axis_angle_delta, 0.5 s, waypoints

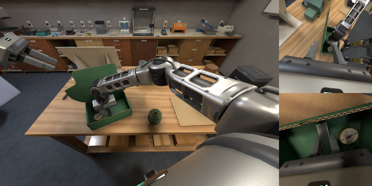R 475 10 17, 0 0 -100, -2 100 0, 26. L 557 143 330, 0 -69 -72, -100 0 0, 44. Base. Head -24 46. Camera 114 -33 512, 64 -29 -72, -41 -91 0

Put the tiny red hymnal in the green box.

right position: 0.0 0.0 1.3; gripper: 3.9
left position: 0.0 0.0 0.0
base: 0.0 0.0 0.0
head: 0.1 0.0
